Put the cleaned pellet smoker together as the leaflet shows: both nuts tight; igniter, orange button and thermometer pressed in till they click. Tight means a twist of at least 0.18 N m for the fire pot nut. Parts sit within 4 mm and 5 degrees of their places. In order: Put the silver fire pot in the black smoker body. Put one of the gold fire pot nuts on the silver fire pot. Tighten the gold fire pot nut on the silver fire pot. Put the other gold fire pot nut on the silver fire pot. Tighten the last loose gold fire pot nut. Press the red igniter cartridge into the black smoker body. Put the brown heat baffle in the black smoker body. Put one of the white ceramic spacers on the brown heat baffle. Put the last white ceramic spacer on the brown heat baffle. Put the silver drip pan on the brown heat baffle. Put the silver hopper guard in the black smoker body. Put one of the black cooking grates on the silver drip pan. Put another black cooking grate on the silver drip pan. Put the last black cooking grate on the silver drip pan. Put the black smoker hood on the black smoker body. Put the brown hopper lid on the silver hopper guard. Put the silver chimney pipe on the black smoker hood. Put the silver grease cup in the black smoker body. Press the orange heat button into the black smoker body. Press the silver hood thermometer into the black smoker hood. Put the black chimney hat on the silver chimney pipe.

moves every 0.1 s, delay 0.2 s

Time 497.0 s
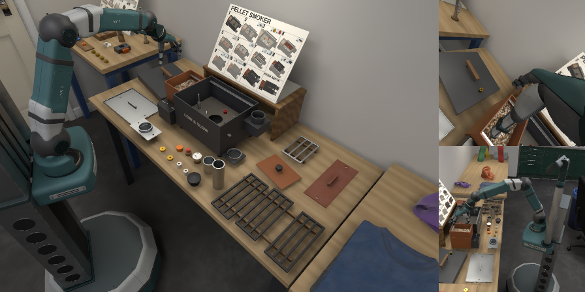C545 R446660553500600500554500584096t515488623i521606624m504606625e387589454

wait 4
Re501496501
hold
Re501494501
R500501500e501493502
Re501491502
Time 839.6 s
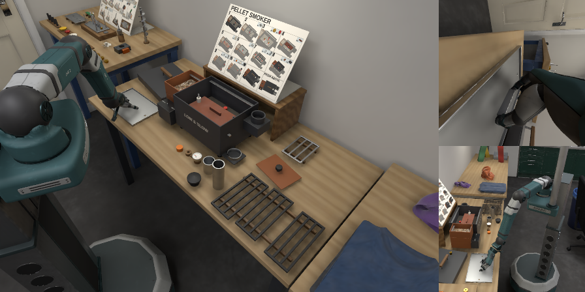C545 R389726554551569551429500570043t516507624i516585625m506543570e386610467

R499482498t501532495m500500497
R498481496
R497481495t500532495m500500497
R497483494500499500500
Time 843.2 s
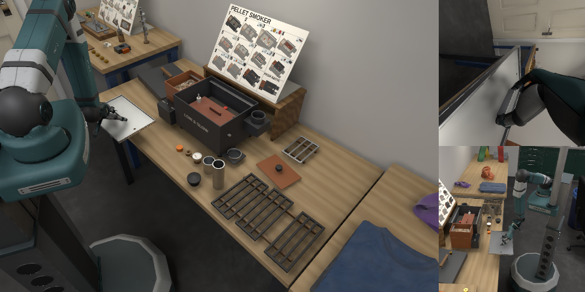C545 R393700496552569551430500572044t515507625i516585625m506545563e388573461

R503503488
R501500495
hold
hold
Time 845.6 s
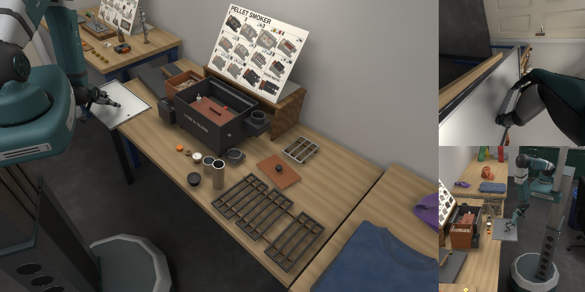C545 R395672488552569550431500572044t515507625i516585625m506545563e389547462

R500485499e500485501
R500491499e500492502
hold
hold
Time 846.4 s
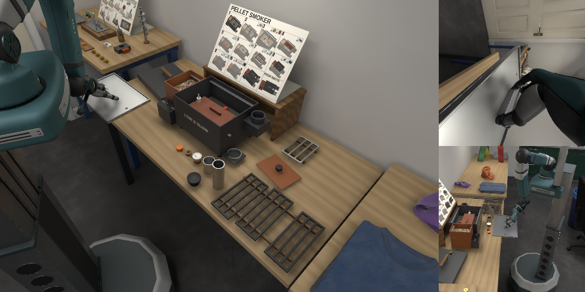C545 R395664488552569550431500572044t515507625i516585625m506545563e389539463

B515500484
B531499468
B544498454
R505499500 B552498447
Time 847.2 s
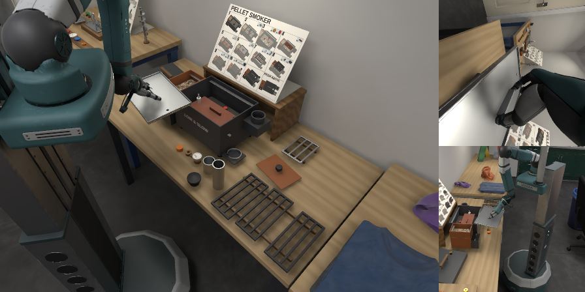C545 R447664488562569538448500585044t516507625i516585625m506545563e436539465

B514500487
R495497499 B510500498
B520500501
B536500501
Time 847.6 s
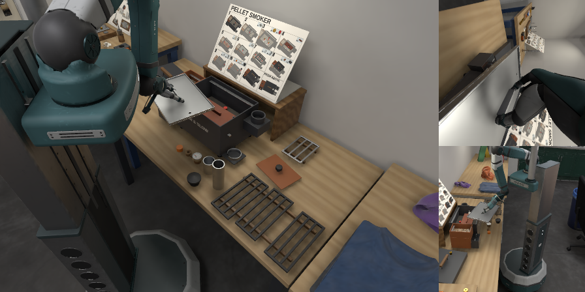C545 R460664486564569534452500588044t516507625i516585625m506545563e449539464

B548500500
B554500500
B553500500
B546500500
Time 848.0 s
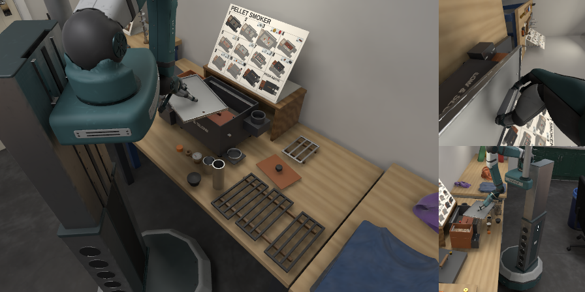C545 R480664488564569534452500588044t516507625i516585625m506545563e468539465

B536500500
B521500500
R498498499 B510500504
B512500516
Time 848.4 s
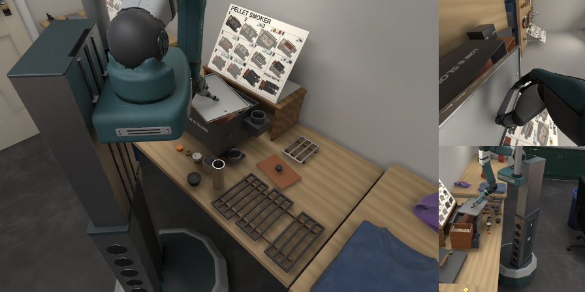C545 R496664489563569535452500588044t516507625i516585625m506545563e483539466

B525501534
R503499500 B537501549
R504500501500500501500 B545502558
R500499500 B547502562
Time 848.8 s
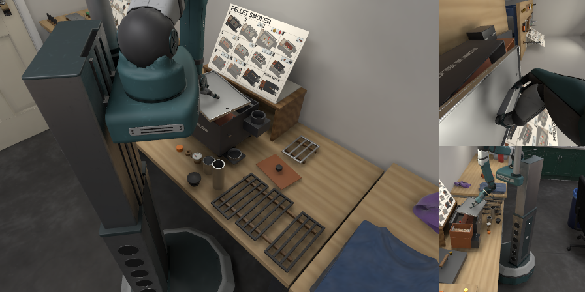C545 R496664494560569540445500583044t516507625i516585625m506545563e486539471

B544502559
B536502548
B524501532
B511500512
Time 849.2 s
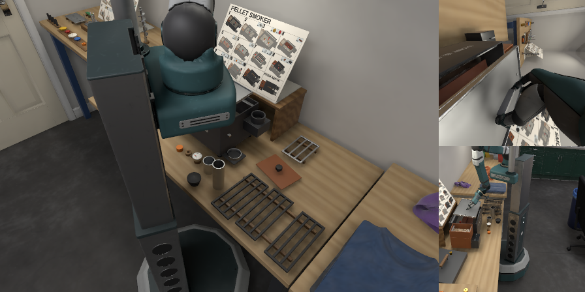C545 R495664504552569550431500572044t516507625i516585625m506545563e489539479

R499497498
hold
hold
hold
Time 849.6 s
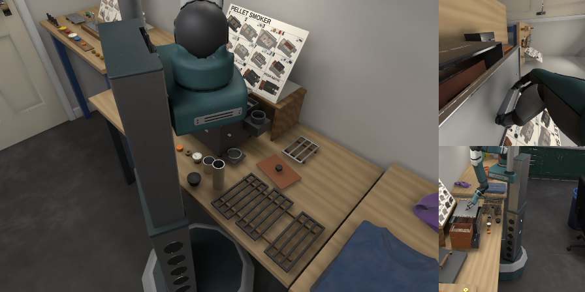C545 R495664505551569551429500571044t516507625i516585625m506545563e490539480

R500499500500500500500
hold
hold
hold
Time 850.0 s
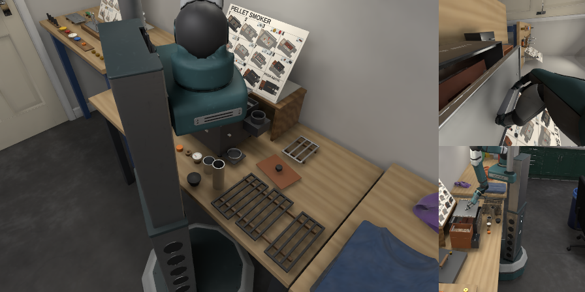C545 R495664505551569551429500571044t516507625i516585625m506545563e490539480

hold
R502510500
R505521501501501500500
R506525501501502500500
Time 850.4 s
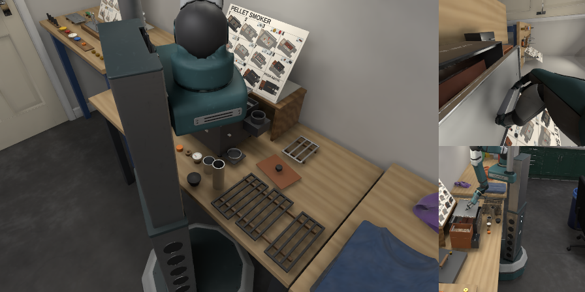C545 R496666506551569551430500571044t516507625i516585625m506545563e491541481

R505524501
R502522500
R500520499
R500518499
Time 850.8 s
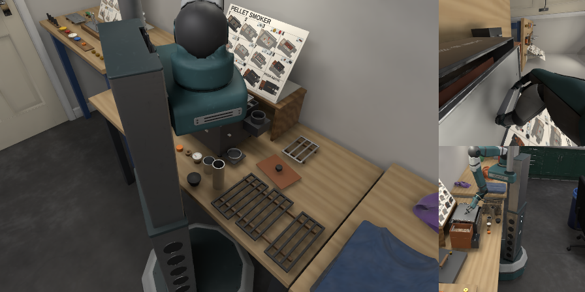C545 R498677506552568551431499572044t516507625i516585625m506545563e492553483

R500515499
R500508499
hold
hold
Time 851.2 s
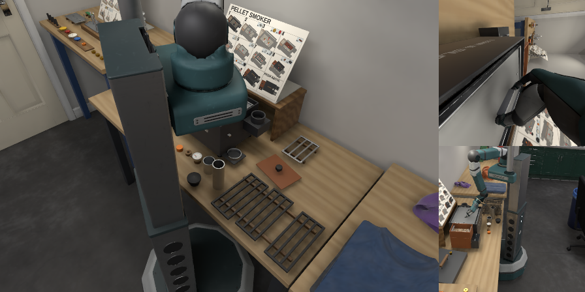C545 R498684506552568551431499572044t516507625i516585625m506545563e492560484

hold
hold
Rt502532495
hold
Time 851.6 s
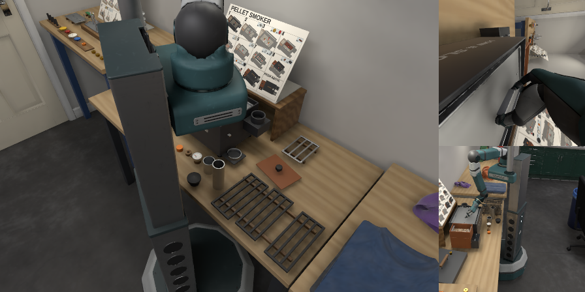C545 R498684506552568551431499572044t516507625i516585625m506545563e492560484

hold
R500500500
R500502500
R500503499
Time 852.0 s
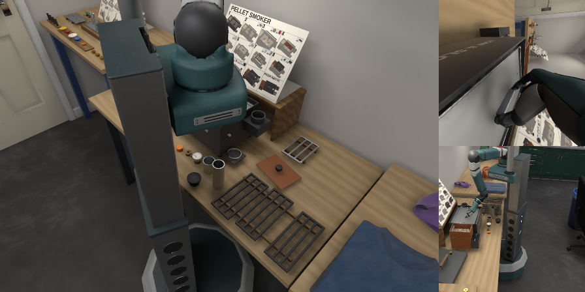C545 R498684506552568551431499572044t517507625i516585625m506545563e492560484

R500504499
R500505499t499532495
R500504499
R500504499
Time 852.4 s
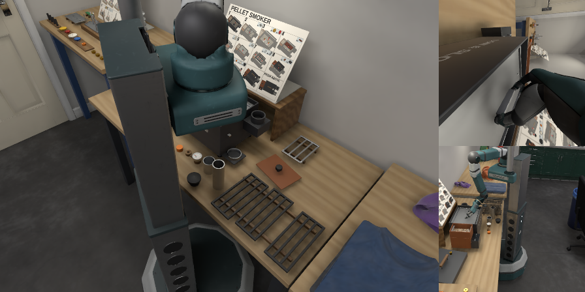C545 R498687506552569551431499572044t517507625i516585625m506545563e492563484

R500504499
R500504499
R500504499
R500504499
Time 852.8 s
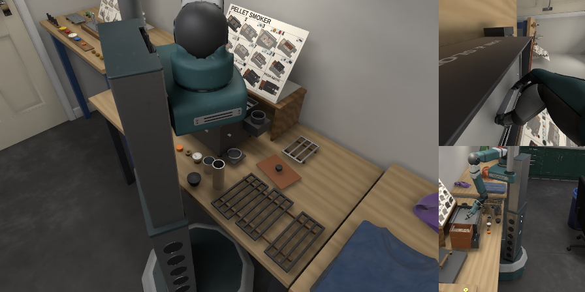C545 R498689506552568551431499572044t517507625i516585625m506545563e492565484

R500503499
R500504499
R500504499
R500503499
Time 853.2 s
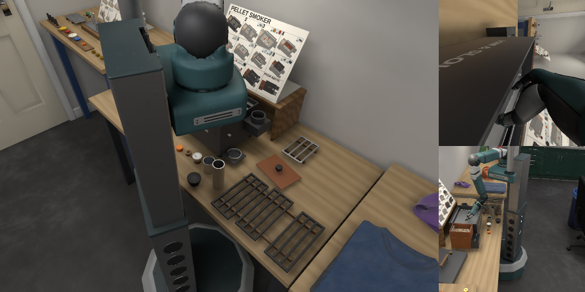C545 R498692506552568551431499572044t517507625i516585625m506545563e492567484

hold
hold
hold
hold
hold
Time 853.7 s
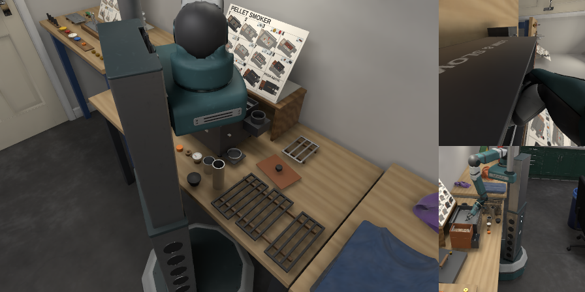C545 R498693506553568551431499572044t515507624i515585625m506545563e492568484

hold
hold
R500499500
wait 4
R500499499
hold
hold
hold
R500500500t501521498i502479498
Rt500505500i500495500
Rt500499500i500502500
Rt500497500i500503500
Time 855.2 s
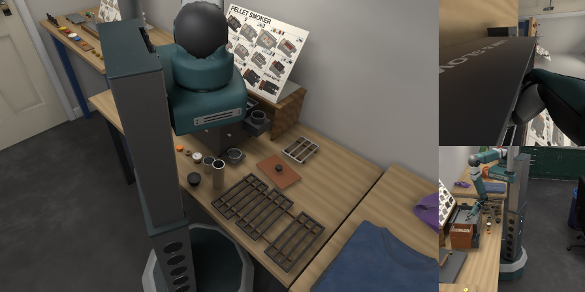C545 R498693506553568551431499572045t515506624i515586625m506545563e492568484

Rt500494500i500506500m500500501
Ri500506500m500499505
Rt500497500i500504500m500498507
Ri500501500m500498508
Rt500501500i500499500m500500506
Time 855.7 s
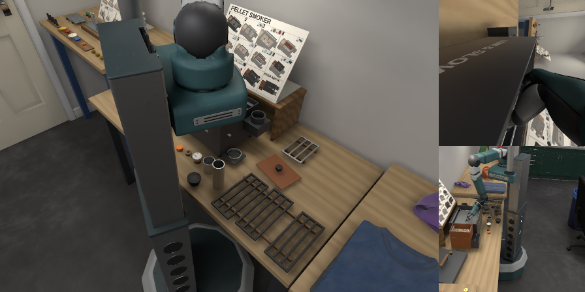C545 R498693506553568551431499572053t515501624i515593625m506544567e492568484

Rm500500504
R501495499
R503481499500501500500
R507469497501502500500m500500501
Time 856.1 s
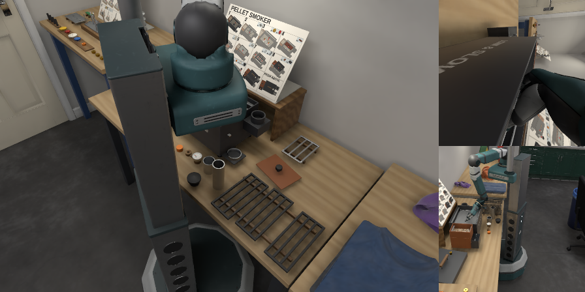C545 R498692506553568551431499572052t515501625i515593625m506544573e492568484

R518464492502505501500
R529467487503509501500
R538477481504511501500
R543488477504513500500
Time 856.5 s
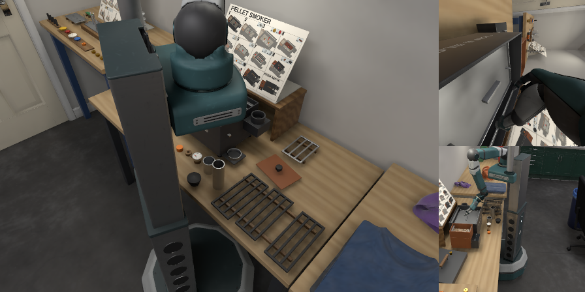C545 R505677503556568548437497577052t515502625i515592625m506543574e498555483

R545495474505515500500
R545499473504515500500
R546501473503516500500
R546502473503517500500
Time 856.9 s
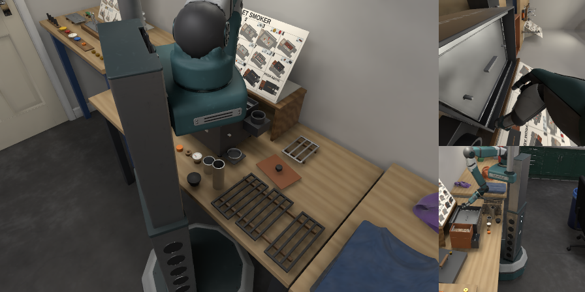C545 R523674492564566540454491589052t515502625i515592625m506543574e515558481

R545503473503517501500
R544504473503517502500
R542507472503517502500
R541509472504517502500
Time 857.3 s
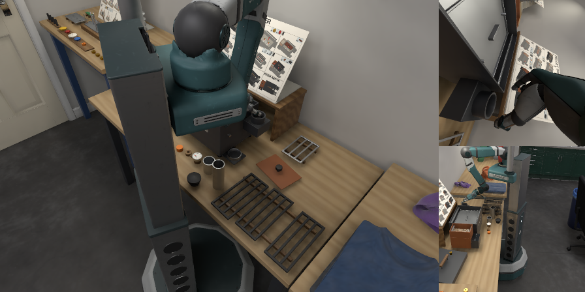C545 R542675480571566525478486597052t515502625i515592625m506543574e533562473

R542509474504517502500
R543511477502516503500
R545516483499514503500
R545522491497511502500
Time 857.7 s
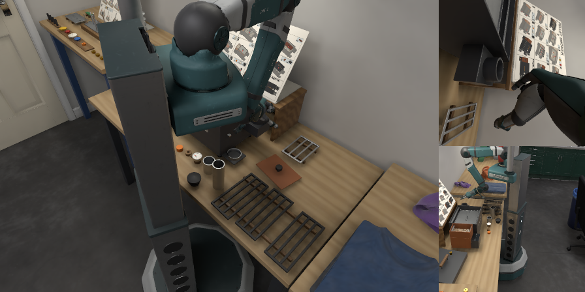C545 R560680468573568510504481598052t515502625i515592625m506543574e549567462

R542528500495506501500
R538533507493502500500
R534536511492500499500
R529538513492498499500
